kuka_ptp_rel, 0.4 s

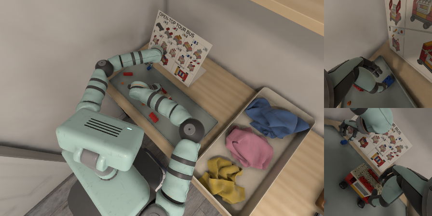R joints 122 7 -83 83 100 -104 135, 461 194 142, 0 0 -100, 100 3 0, 15, tips 14 20 90, 14 59 93, 5 37 62. L joints 80 63 -65 72 101 -129 164, 609 436 53, 0 0 -100, 8 -100 0, 25, tips 13 -21 105, 20 -58 105, 5 -59 105. Torso joints 154. Base. Camera 227 -146 897, 24 31 -92, 72 -69 -4

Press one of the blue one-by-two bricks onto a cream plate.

R: PTP_REL {A1 -7.80, A2 10.68, A3 1.41, A4 6.78, A5 -9.39, A6 7.14, A7 -14.27}
L: PTP_REL {A1 -0.08, A2 0.10, A3 0.06, A4 0.07, A5 -0.04, A6 0.10, A7 -0.09}
L: GRIP(25.2)
